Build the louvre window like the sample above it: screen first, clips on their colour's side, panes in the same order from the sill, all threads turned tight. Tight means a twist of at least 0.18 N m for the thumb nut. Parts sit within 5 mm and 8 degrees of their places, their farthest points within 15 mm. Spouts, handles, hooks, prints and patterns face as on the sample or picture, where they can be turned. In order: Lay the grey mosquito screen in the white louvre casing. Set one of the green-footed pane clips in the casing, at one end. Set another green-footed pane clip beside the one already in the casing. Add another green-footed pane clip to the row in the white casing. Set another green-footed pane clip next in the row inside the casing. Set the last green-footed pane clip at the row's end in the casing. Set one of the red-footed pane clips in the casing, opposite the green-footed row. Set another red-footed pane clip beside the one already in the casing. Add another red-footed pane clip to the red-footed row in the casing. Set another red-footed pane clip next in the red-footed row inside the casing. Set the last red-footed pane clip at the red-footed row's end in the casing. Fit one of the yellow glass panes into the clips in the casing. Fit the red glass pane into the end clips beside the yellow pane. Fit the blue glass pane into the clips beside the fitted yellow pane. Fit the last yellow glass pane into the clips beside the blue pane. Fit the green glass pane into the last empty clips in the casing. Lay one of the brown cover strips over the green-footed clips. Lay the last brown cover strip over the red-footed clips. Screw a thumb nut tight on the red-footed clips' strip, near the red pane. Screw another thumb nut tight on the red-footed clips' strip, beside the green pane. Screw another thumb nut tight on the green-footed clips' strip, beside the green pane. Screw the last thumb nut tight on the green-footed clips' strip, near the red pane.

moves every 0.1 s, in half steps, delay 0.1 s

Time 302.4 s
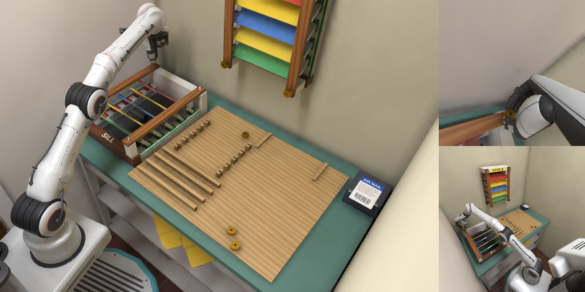C546 R430715594499600504486495599019t522548675i534587677m509590678r486561579l469560572e401673466

R501500498503504500500
R500500500500504500500
R497500500500504500500
R494500498500504500500
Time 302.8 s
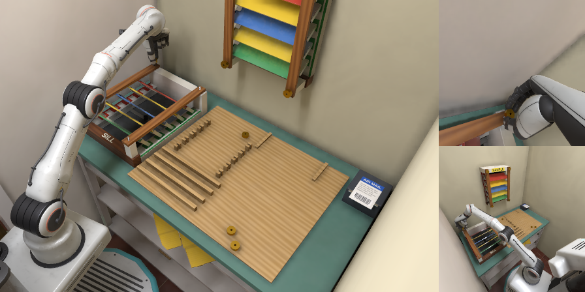C546 R431715594499600505489495599019t521548675i534587677m509590678r486561579l469560572e401671465

R497500495500504500500t502515496m500490496
R501500493500506500500
R504496495
R504498498501504498500
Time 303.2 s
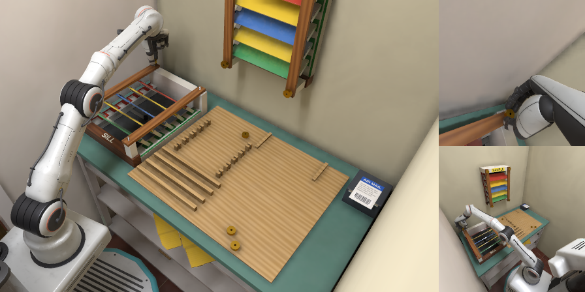C546 R430716594499600505493495600019t522548676i534587677m509590678r486561579l469560572e400669463

R501502498500506500500
R500502497
R500502497500502500500
hold
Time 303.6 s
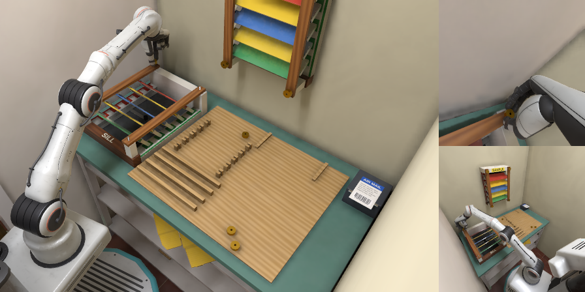C546 R430716594499600505495495600019t522548676i534587677m509589678r486561579l469560572e399668463

hold
R500502497501508498500
R500506497501516498500
R500504497500522500500
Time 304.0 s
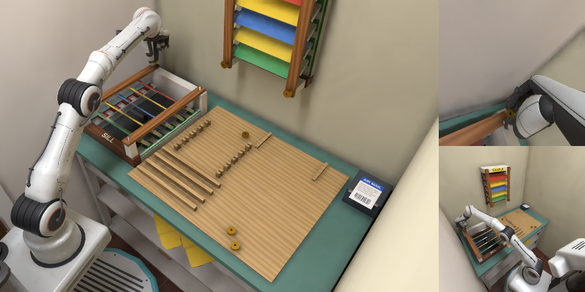C546 R430717594500600505498495600019t523548676i534587677m509589678r486561579l469560572e398667462

R501500498500528500500
R500502497500530500500
R500502497501528498500
R501502498500524497500
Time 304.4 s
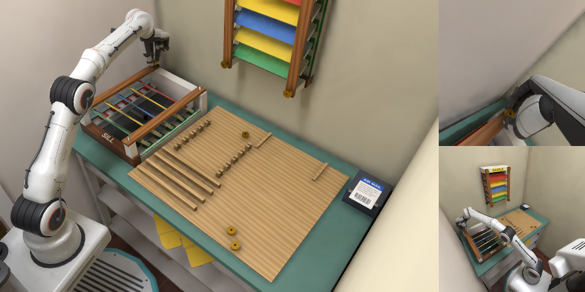C546 R430718594500600505521495598019t523548676i534587678m509590678r486561579l469560572e394662459

R501502498498520499500
hold
hold
hold
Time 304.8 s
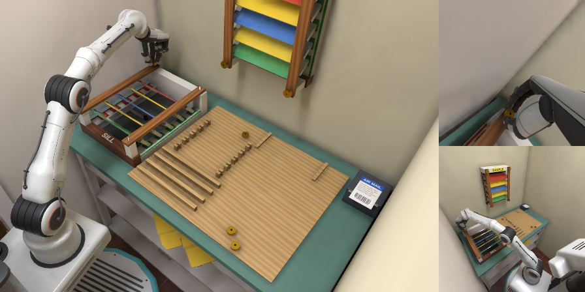C546 R430718594501600505532495595019t523548676i534587678m509590678r486561579l469560572e392662460

R503502497500500500500t500508498i499497499m500495498
Rt501500500i500499500m500499500
Rt500499500i500501500m500501500
Rt500499500i500502500m500502500
Rt500498500i500503500m500502500
Rm500502500
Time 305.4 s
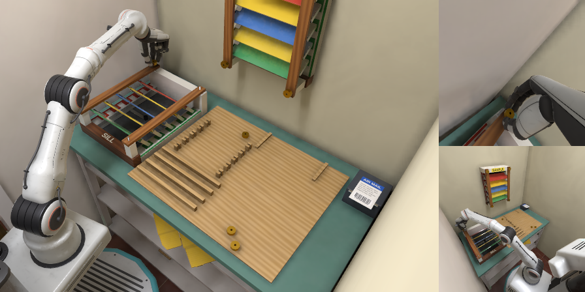C546 R430718594501600505532495595023t523546676i534589678m510592678r486561579l469560572e392662460

Rm500501500
Rm500499500
R501496498505502504500
R506494499511506514500
R508494499516508521500
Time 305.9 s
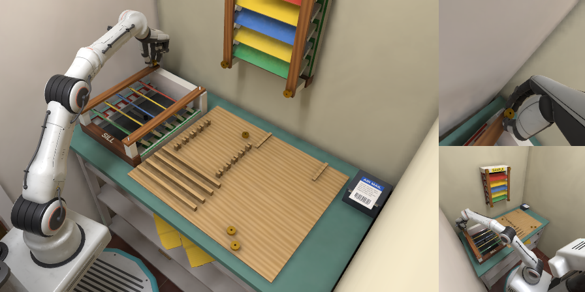C546 R430718594499600507533494594026t523545676i534591678m510592678r486561579l469560572e393661458

R510494500518508522500r501500500l499500500
R502494507513508516500
R490494515508504506500t500503499
R483496525t500506499r499500500l501500500
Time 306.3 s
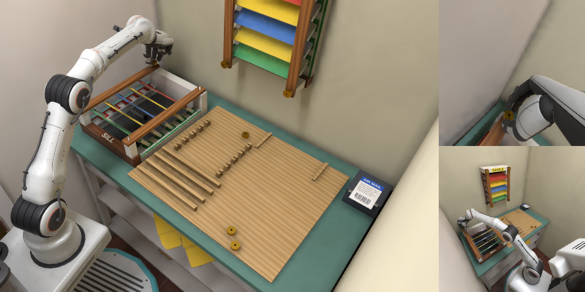C546 R431717596486598517539490591030t522540677i534591678m510592678r487561579l468560572e395659456

R489498532t501508498
R505498535500500500500t501509498
R519498531t500510498
R529496521t499508498
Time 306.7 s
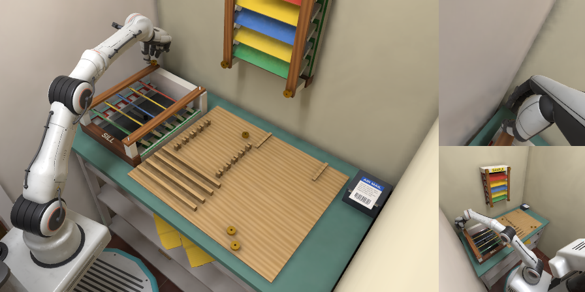C546 R428717602485597518540489591028t524542676i534591678m510592678r486560579l468560572e395664461

R536498506t497505498
R538498492t498500500r500500501l501500501
R530498478t499494501r500497504l501497504
R518498468t499492502i500501500r500495505l501499503
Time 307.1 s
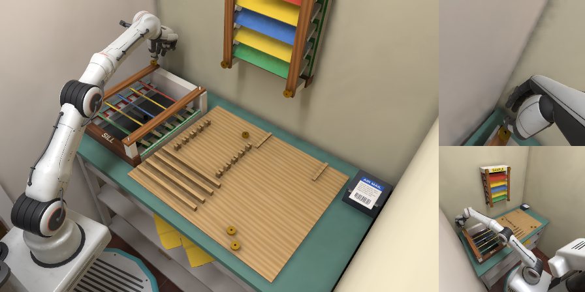C546 R436717605486597518540489591020t523550674i534591678m510592678r486560580l468560572e399671465

R506498464t499492502r500498508l501498507
R493498464t499489503r500501505l501499505
R480498468t500489503r500501504l501498504
R468500476t501490502r500500502l500499502
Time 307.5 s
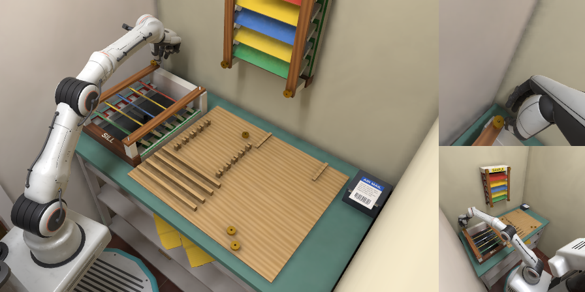C546 R438717597486597519540488591025t520545676i534592678m510592678r486558588l469557580e398661457

R462500490t503492501
R463500504
R469498516t502501500l501500500
R478498524t500505499r500500501l501500501
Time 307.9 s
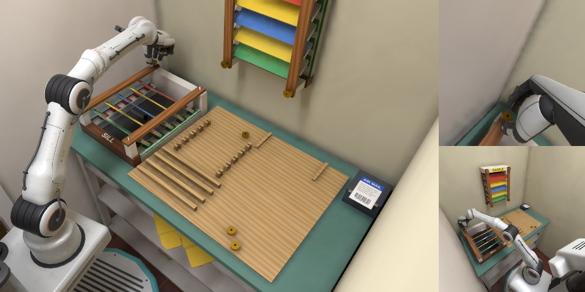C546 R431717596486597519540488591035t522536677i534592678m510592678r486557590l469556581e395659455

R492498529i499500500m499501500r500500502
R505498532l500500502
R517498529t499506499
R529498521t498507499
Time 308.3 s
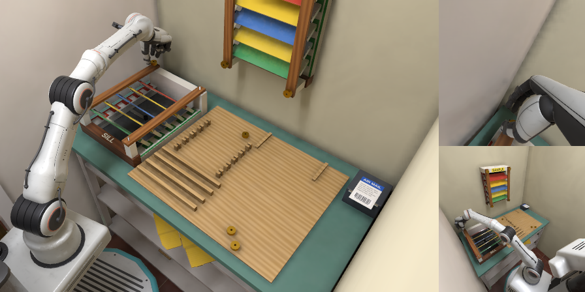C546 R429717603485597518540489591034t523537677i533592678m509592678r486557591l470556583e396667463

R538496507t497506499
R542498490t495504499
R537498476t494500500
R525500466t493497501
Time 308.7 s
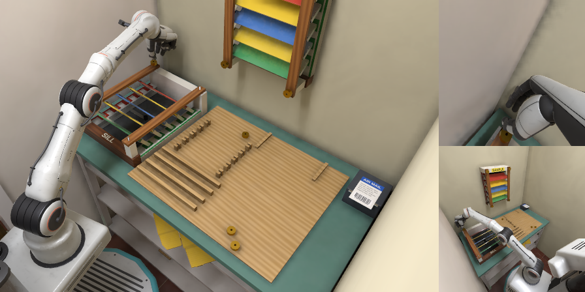C546 R435717605486597518540489591025t525547675i533592678m509592678r486557592l469556583e399671465

R509500461t495494501
R496498461t496491502
R482498465t500491502
R470500476t502492502
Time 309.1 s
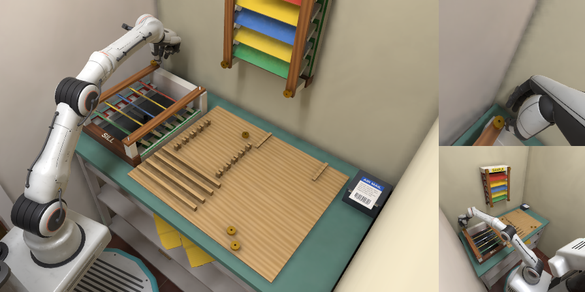C546 R438717598486597519540488591025t518546675i533592678m509592678r486557592l469556583e398663459

R466498491t503495501
R466498504t504497500
R470498514t503500500
R480498525t503502500
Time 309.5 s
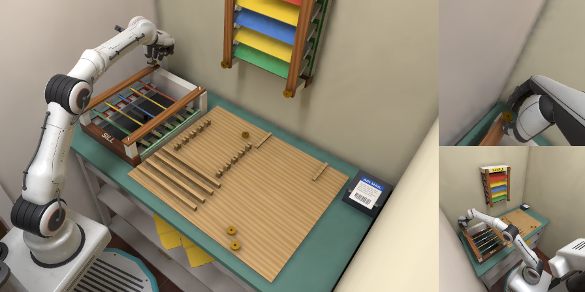C546 R430717596486597518540489591034t520537677i533592678m509592678r486557592l469556583e394659456

R495498529t501503500
R506498531t501505499
R517498529t500506499
R529498521t499507498
